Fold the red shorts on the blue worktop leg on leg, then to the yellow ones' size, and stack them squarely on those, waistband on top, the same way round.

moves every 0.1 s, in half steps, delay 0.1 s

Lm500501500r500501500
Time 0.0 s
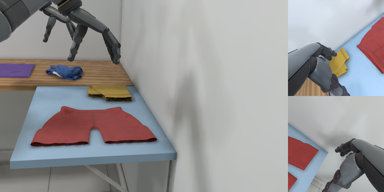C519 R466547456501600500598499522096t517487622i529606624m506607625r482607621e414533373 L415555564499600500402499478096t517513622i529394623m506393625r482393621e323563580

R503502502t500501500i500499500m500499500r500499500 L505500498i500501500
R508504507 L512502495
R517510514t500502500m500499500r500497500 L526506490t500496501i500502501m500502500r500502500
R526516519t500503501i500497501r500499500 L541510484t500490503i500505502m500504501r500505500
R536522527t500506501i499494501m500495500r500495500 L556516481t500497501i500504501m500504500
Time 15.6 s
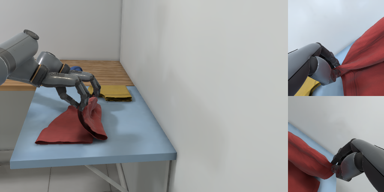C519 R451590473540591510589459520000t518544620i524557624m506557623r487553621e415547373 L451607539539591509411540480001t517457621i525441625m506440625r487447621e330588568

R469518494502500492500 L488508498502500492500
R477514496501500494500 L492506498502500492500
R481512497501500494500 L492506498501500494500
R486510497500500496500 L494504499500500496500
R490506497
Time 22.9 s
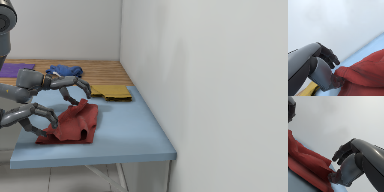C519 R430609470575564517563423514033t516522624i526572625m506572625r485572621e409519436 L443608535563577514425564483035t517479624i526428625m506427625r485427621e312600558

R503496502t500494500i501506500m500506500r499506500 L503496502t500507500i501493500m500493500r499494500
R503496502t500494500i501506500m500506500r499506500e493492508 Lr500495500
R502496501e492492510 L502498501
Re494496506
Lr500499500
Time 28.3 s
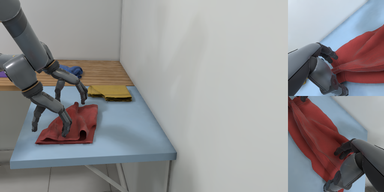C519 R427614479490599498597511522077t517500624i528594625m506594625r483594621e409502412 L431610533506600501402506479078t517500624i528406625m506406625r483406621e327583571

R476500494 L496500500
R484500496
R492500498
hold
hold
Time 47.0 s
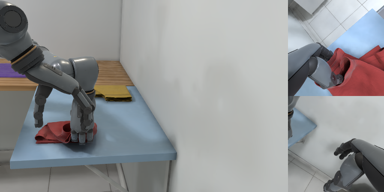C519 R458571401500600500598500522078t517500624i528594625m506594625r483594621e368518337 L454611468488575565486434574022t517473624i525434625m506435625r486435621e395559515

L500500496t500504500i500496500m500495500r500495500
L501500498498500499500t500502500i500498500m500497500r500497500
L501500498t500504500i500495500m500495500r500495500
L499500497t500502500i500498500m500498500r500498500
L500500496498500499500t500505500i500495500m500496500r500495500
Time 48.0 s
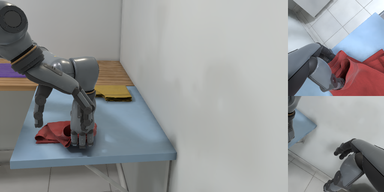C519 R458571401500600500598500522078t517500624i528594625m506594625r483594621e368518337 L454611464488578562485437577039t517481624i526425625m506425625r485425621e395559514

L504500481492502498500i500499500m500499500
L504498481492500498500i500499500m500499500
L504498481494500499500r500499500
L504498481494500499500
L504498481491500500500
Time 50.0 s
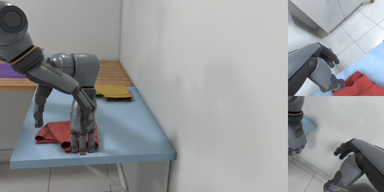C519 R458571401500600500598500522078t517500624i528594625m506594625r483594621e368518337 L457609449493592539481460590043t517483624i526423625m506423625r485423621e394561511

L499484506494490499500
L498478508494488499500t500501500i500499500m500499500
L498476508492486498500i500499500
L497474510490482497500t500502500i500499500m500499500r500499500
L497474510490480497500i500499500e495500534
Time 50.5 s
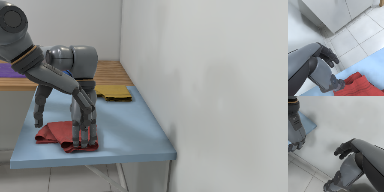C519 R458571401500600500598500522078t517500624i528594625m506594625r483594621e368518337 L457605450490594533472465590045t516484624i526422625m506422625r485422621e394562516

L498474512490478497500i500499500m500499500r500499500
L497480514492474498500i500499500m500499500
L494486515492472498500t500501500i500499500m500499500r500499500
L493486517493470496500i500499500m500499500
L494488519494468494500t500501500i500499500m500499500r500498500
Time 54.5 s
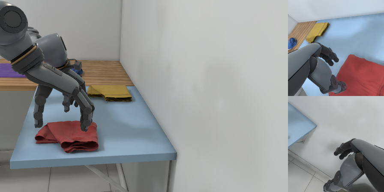C519 R458571401500600500598500522078t517500624i528594625m506594625r483594621e368518337 L444597489496599489469488406057t517490624i527417625m506416625r484417621e386553545

L496512511500470500500e505482496
L496512511499472502500e506484494
L497512510500474500500e506486494
L498512508500476500500e506484494
Re500498500 L498510508500478500500e504480497
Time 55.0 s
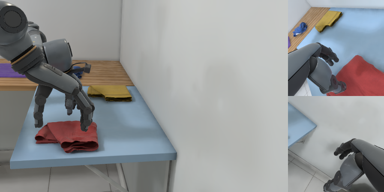C519 R458571401500600500598500522078t517500624i528594625m506594625r483594621e368518337 L443601492500599488495488401057t517490624i527417625m506416625r484417621e387548544

L497506505500482500500e501482498
L497506505500486500500e501488498
L498508503500490500500e501490498
L499504502500492500500e501486498
L499502502500492500500e504484497
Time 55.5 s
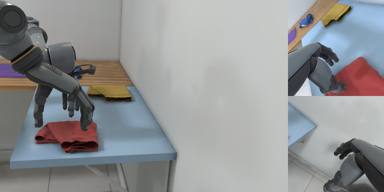C519 R458571401500600500598500522078t517500624i528594625m506594625r483594621e368518337 L443603493501599488510488401057t517490624i527417625m506416625r484417621e388544543

L499502502500494500500e501486498
R500498500 Le501492498
hold
hold
hold
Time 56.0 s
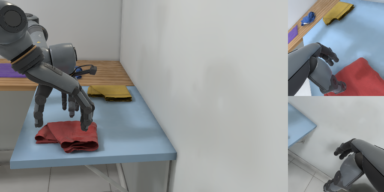C519 R458571401500600500598500522078t517500624i528594625m506594625r483594621e368518337 L443603494502599488513488402057t517490624i527417625m506416625r484417621e388541542

L500506500
Re500502500 L500512500t500499500i500501500e502492497
L500520500499498502500m500501500e503490495
L500524500m500501500r500501500e503494495
Re500502500 L499528497t500496500i500502500e503496495
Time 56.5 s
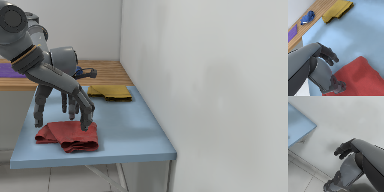C519 R458571401500600500598500522078t517500624i528594625m506594625r483594621e368518337 L443606494501599488514488402056t517489624i527418625m506417625r484417621e389541542

L499530497t500499500i500501500e503500495
Re500504500 L500528500500498500500t500496500i500503500m500502500r500501500e503504495
L500526500t500501500i500501500m500501500
L498522499m500501500
L501514498t500501500i500499500m500501500
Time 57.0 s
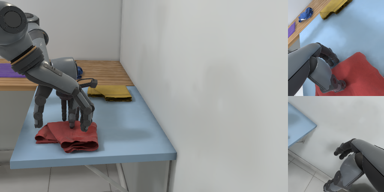C519 R458571401500600500598500522078t517500624i528594625m506594625r483594621e368518337 L443614493501599488515488402051t517487624i527420625m506418625r484418621e390541540

L500508500
hold
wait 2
L500502500
L500504500
L500506500
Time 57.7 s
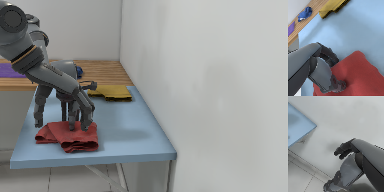C519 R458571401500600500598500522078t517500624i528594625m506594625r483594621e368518337 L443616493501599488515488402052t517487624i527419625m506419625r484418621e390542540

L500506500
L498506499
L499506497
L501508498
L501508498
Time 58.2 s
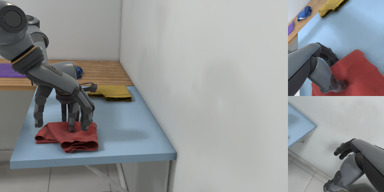C519 R458571401500600500598500522078t517500624i528594625m506594625r483594621e368518337 L443617493501599488515488402052t517487624i527419625m506419625r484418621e390543539

L499506497
L499508497
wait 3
Lt500501500
hold
hold
Li500500501
Lt501501500
Lt500498500i500501500r500505500
L499506497497500501500t501491499i500505499m500503499r501507500
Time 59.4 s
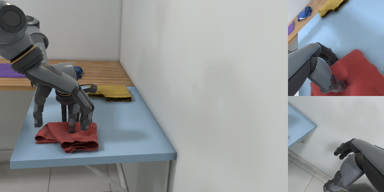C519 R458571401501600500598500522078t517500624i528594625m506594625r483594621e368518337 L443618493502599489515489402052t517487624i527419625m506419625r484418621e390544539

L500506496t501482498i499510499m500505499
L501506494496500500500t502470493i499517497m500509498
Lt503466489i498520496m500512498r500504500
L498504499t502476493m500511499r501507500
L499504497497500501500t501494499i499508499r501508500
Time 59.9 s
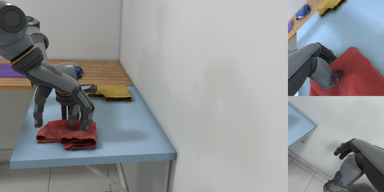C519 R458571401500600500598500522078t517500624i528594625m506594625r483594621e368518337 L443618492502599487515487402009t518458617i525435622m506430623r485426621e390544539

L501504494t500504503i500504500m500503501r501508500
L501504494497500498500t500505503i500503500r500504500
L498504495t499510504i500499501m500499501r500499500
L500506496497500501500t499515504i500496501m500498501r500497500
L501506494496500500500t498516504i500495501m500497501r500497500
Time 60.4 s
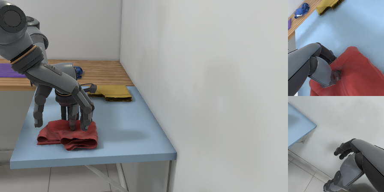C519 R458571401500600500598500522078t517500624i528594625m506594625r483594621e368518337 L443618491503599484515484402011t518462620i525435624m506433624r486433621e390544539

L501506494496500500500i500497501m500499501r500501500
L501506494496500500500t499509502r500501500
L501506494496500500500t500501500r500504500
L501506494495500502500t501489498i500504499m500503499r500505500
L501506494493500501500t502476493i499511497m500506498
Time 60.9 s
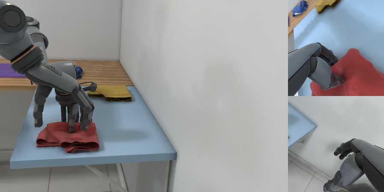C519 R458571401501600500598500522078t517500624i528594625m506594625r483594621e368518337 L443618490503598482515481403027t517475624i525432625m506432625r486433621e389544540

L501506494494500499500t504467487i499517494m500509496
L499504497494500499500t504469485i499517494m500509496r500502500
L498502499491500500500t504475487m500508497r500502500
L500504500r500503500
Lt504475488i499517494m500508498
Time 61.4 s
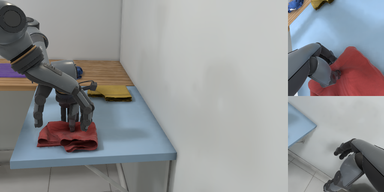C519 R458571401500600500598500522078t517500624i528594625m506594625r483594621e368518337 L444618488504597475515475404005t517459620i525438623m506437623r486437621e389545542

L499506497i499518494m500509498r500503500
R502500501 Lt504474487m500509497
Lt504473486i498519493m500510496r500503500
L501506498m500510496r500503499
Li498519493r500503499
R501502498
L499506497
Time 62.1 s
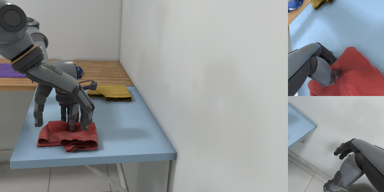C519 R458571401501600500598500522078t517500624i528594625m506594625r483594621e368518337 L444618488504597475515475404004t517459621i525438624m506438623r486440621e388545542

Lt504472485i498520492m500510496r500503500
hold
L499504497
L500500500497500501500
L499494502m500510496
L499486506496502500500t504471485
L500476509
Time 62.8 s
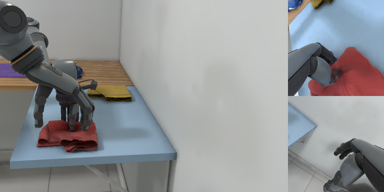C519 R458571401500600500598500522078t517500624i528594625m506594625r483594621e368518337 L444618488504596474515474405004t517459621i525439624m506439624r486441622e388545543

R499498502 L498470515497500498500m500510496
L497464517497500498500
L497460521496500500500r500502499
L498458524496500500500
L500456525496500500500i498521492
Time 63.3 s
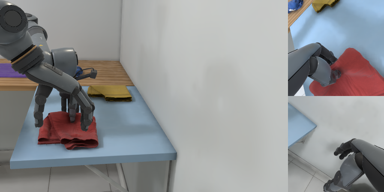C519 R458571401500600500598500522078t517500624i528594625m506594625r483594621e368518337 L443609492504595470514470406004t517459621i525439624m506439624r486442622e385541548

L500456525496500500500
L501456528m500511496
L500458530497500501500t505470484r500502500
L501460531496500500500t505469484
L501462531i498521491
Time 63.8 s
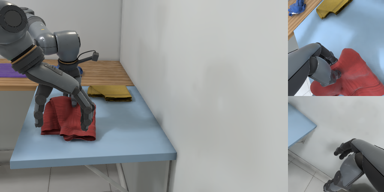C519 R458571401500600500598500522078t517500624i528594625m506594625r483594621e368518337 L443598499505594467514467407004t517460621i525439624m506440624r486442621e380536554

L502464533497500501500m500511495r500502499e481476517
L502468533497500501500t505468483r500503499
L504470534497500498500
L503474536496500500500
R498500499 L504476539496500500500
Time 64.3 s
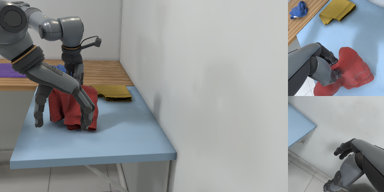C519 R458571401500600500598500522078t517500624i528594625m506594625r483594621e368518337 L444589507505593464514464408004t517460622i525439624m506440624r487443621e375532559

L505476540
L505478540497500498500
L506478542496500500500
L507480545496500500500
L509480546496500500500
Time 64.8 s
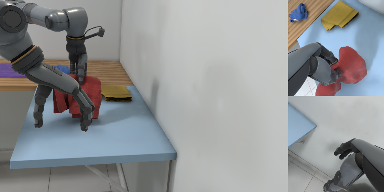C519 R458571401500600500598500522078t517500624i528594625m506594625r483594621e368518337 L445582519506592461514460409004t517460622i525439624m506440624r487444621e370530564

L509482546497498498500
L510486544497498498500
L509488542
L508490534497500501500
L507492529
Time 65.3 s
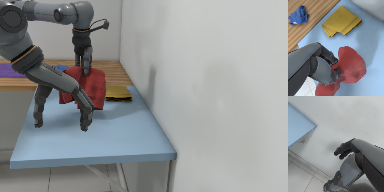C519 R458571401500600500598500522078t517500624i528594625m506594625r483594621e368518337 L448578531507590457515457411004t517460622i525439624m506440624r487444621e366529567

L503496523498500499500
L502498517
L501498510
hold
hold
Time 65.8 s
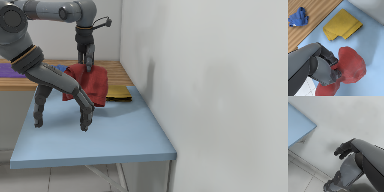C519 R458571401500600500598500522078t517500624i528594625m506594625r483594621e368518337 L449577536507590456515456412004t517460622i525439624m506440624r487444621e364529568

hold
hold
hold
R502500501
hold
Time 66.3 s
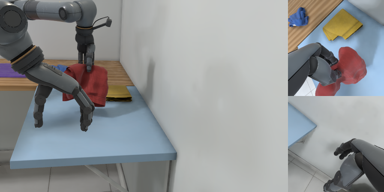C519 R458571401500600500598500522078t517500624i528594625m506594625r483594621e368518337 L449577536507590456515456412004t517460622i525439624m506440624r487444621e364529568

R500500500
hold
hold
hold
hold
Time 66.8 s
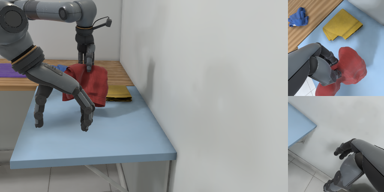C519 R458571401500600500598500522078t517500624i528594625m506594625r483594621e368518337 L449577536507590456515456412004t517460622i525439624m506440624r487444621e364529568

hold
hold
hold
hold
hold
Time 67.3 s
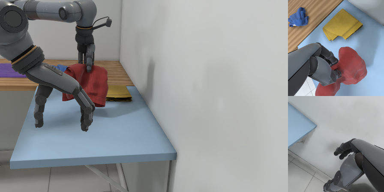C519 R458571401500600500598500522078t517500624i528594625m506594625r483594621e368518337 L449577536507590456515456412004t517460622i525439624m506440624r487444621e364529568

hold
hold
hold
hold
hold
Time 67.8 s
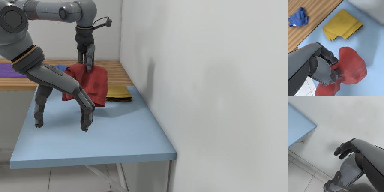C519 R458571401500600500598500522078t517500624i528594625m506594625r483594621e368518337 L449577536507590456515456412004t517460622i525439624m506440624r487444621e364529568

hold
hold
hold
hold
hold
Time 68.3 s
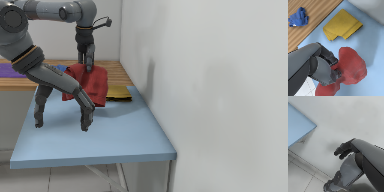C519 R458571401500600500598500522078t517500624i528594625m506594625r483594621e368518337 L449577536507590456515456412004t517460622i525439624m506440624r487444621e364529568

B502500499
B511500499
B526500500
B539500500
B543500500
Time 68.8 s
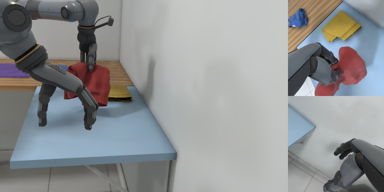C519 R462570402501600500598499522078t517500624i528594625m506594625r483594621e373518338 L453576537508590456514456411004t517460622i525439624m506440624r487444621e369529569

B537500500
B523500500
R488492498501500498500
hold
hold
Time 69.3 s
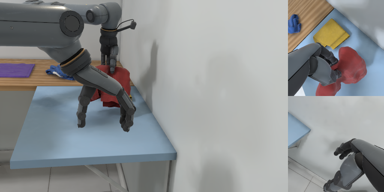C519 R480572406500600500598500522078t517500624i528594625m506594625r483594621e388518341 L471578541506590456515456412004t517460622i525439624m506440624r487444621e385529572

hold
hold
L503504502
hold
hold
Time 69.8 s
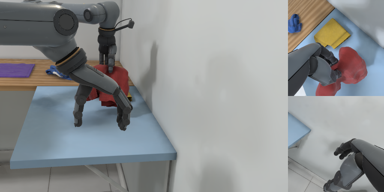C519 R478571405500600500598500522078t517500624i528594625m506594625r483594621e387518341 L469578541507590456515456412004t517460622i525439624m506440624r487444621e384529572

hold
hold
hold
hold
hold
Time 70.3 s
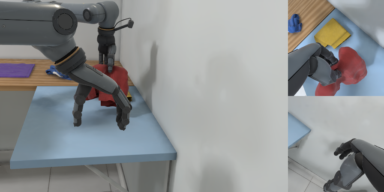C519 R478571405500600500598500522078t517500624i528594625m506594625r483594621e387518341 L469577540507590456514456412004t517460622i525439624m506440624r487444621e384529572

hold
hold
hold
hold
hold
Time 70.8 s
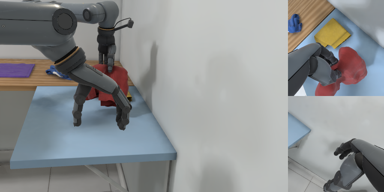C519 R478571405501600500598500522078t517500624i528594625m506594625r483594621e387518341 L469577540507590456514456412004t517460622i525439624m506440624r487444621e384529572

hold
hold
hold
hold
hold
